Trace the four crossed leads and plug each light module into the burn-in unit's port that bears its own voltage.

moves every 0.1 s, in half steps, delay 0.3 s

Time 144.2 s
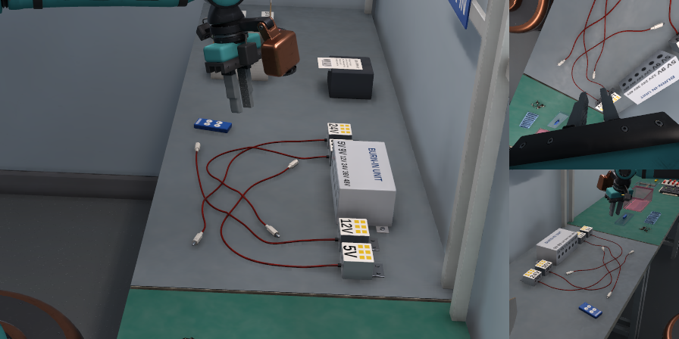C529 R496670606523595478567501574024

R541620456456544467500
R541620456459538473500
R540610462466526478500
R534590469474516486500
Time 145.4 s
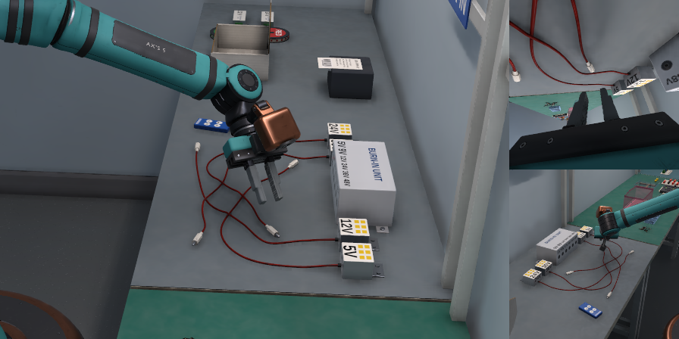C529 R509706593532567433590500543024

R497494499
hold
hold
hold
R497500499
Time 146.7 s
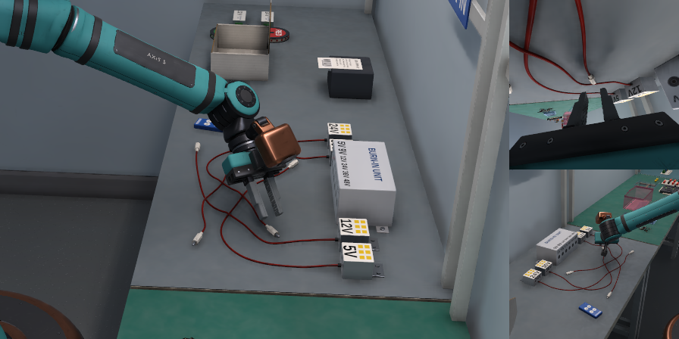C529 R510716592536567435587501549024

hold
hold
R497498499
hold
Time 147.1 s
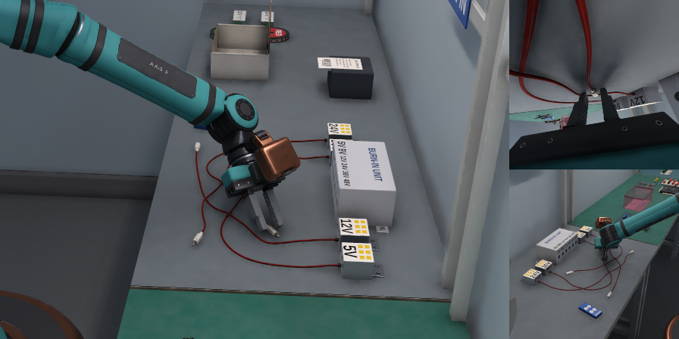C529 R510721592536567436587500549024

R497498499500500500477
hold
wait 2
R498484501502498499500
R499460503503496501500
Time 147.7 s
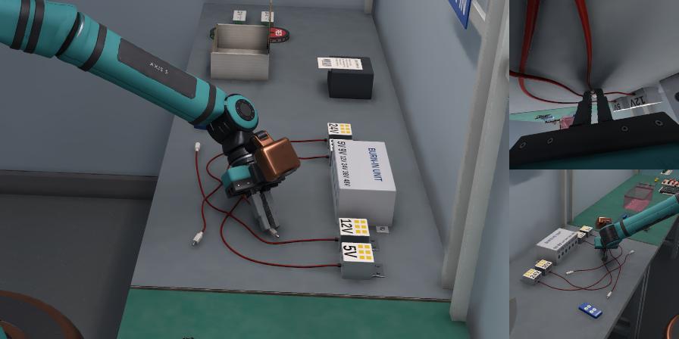C529 R510721592536567436587501549011

R508436512504484500500
R521424526505466502500
R531430538504448503500
R538446548503436501500
R542464553502430499500
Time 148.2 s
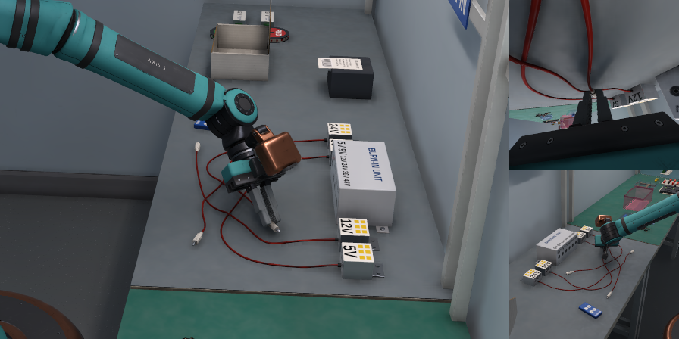C529 R511715593538569438585500553011

R541478556502426499500
R542488558502426499500
R542492558502426499500
R545498559501426497500
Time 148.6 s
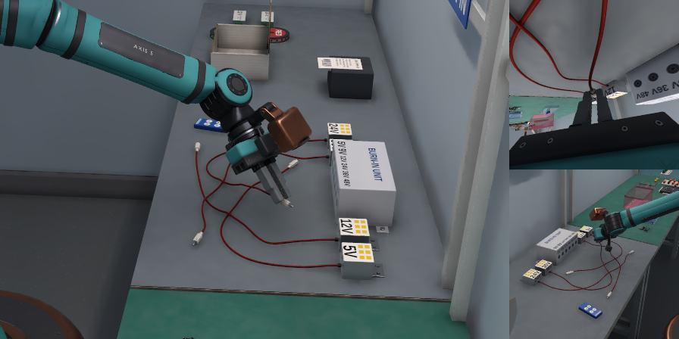C529 R517707600555570455563501578011

R549508557500428496500
R551518547499440494500
R549530534501456493500
R540530519501474493500
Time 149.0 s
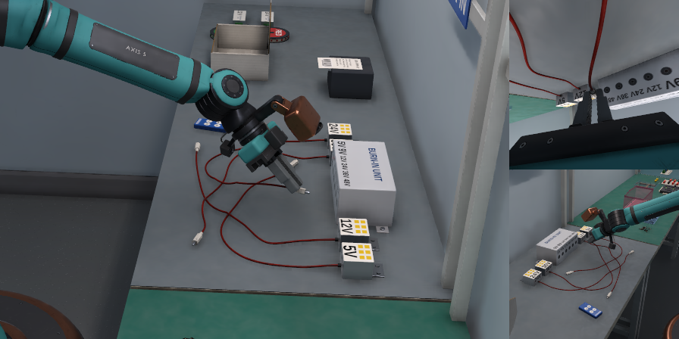C529 R524706609568570480527501596011

hold
hold
hold
hold
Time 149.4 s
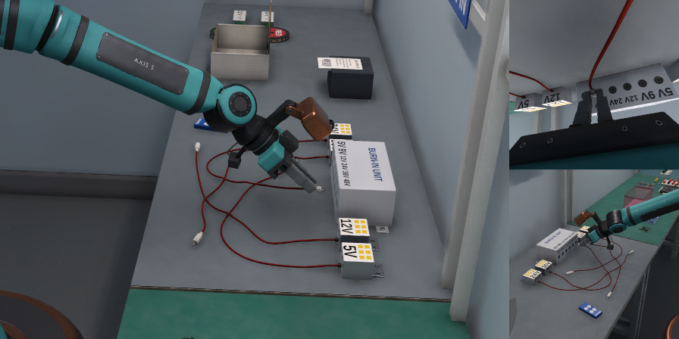C529 R532711615573568497504500600011

hold
R506500499
R516502501
R524502500
R526502499
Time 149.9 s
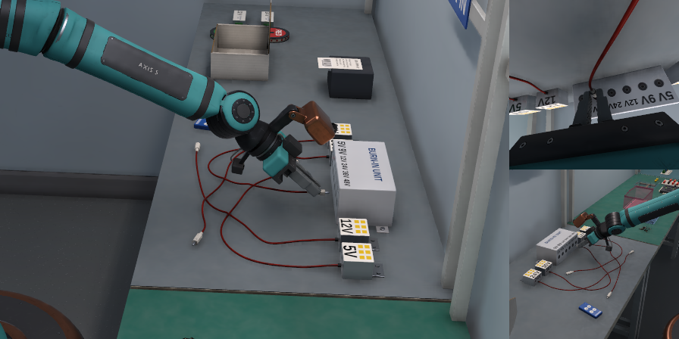C529 R533712615574568498503500600011

R524498500
R523496498
R526496499
R528496498
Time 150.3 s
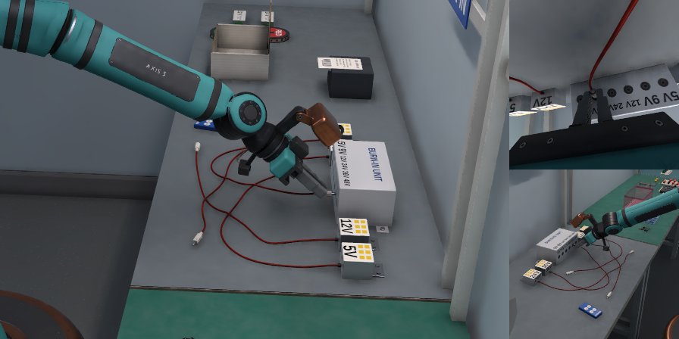C529 R536713615573568498502500600011

R528496498
R523496498
R522498499
R517498499
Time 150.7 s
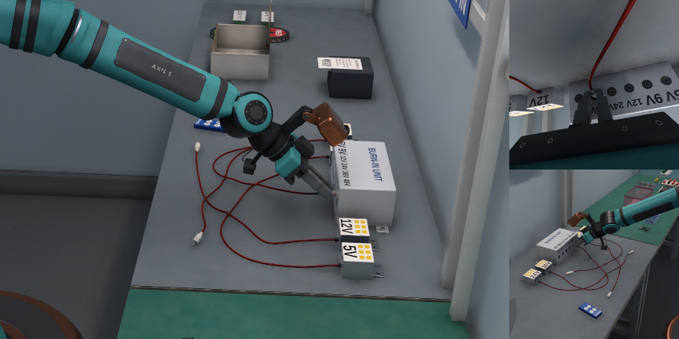C529 R538712615572569498503500600011

R508498498
R499498498
hold
R499498498
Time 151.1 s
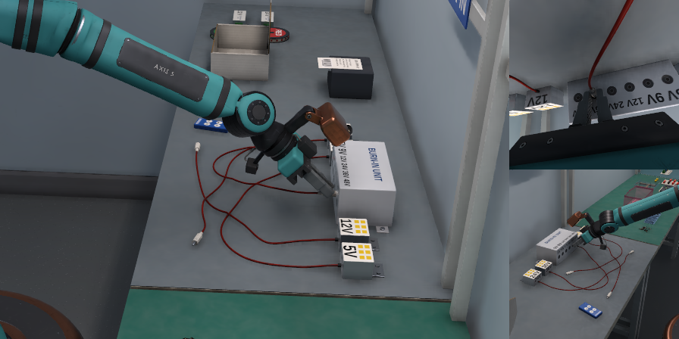C529 R539712615572569498503500600011

R499498498
hold
hold
R499498498499500498512
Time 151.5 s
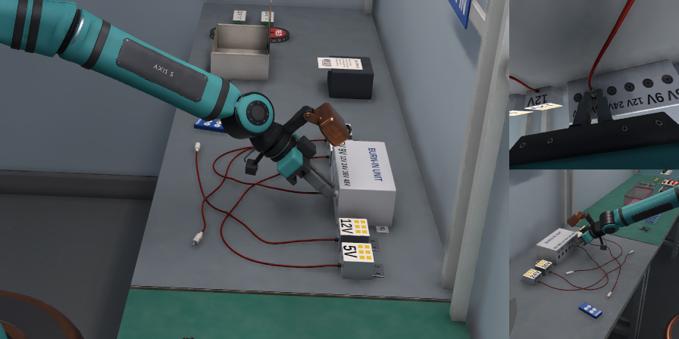C529 R539712615573568498502500600011

hold
hold
hold
R491484500501500502500
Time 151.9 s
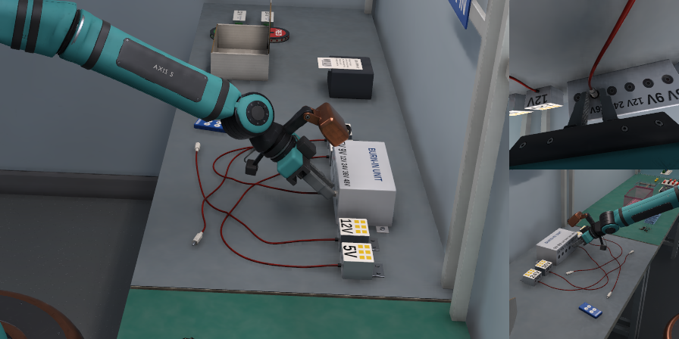C529 R540713615574568498502500600023

R478466501502500504500
R463444515501492506500
R447432538501476506500
R446440565500460504500
